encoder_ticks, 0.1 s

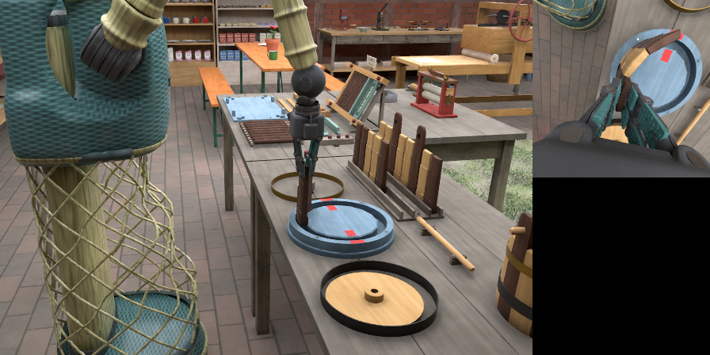R joints 144 8 -14 125 7 -18 -117, 571 -370 206, 0 0 -100, 100 7 0, 13. Torso joints 724. Base. Camera 329 -1619 666, 10 93 -36, 99 -11 1
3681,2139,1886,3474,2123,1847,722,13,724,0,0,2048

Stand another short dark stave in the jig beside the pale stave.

3670,2144,1889,3474,2121,1859,723,0,724,0,0,2048
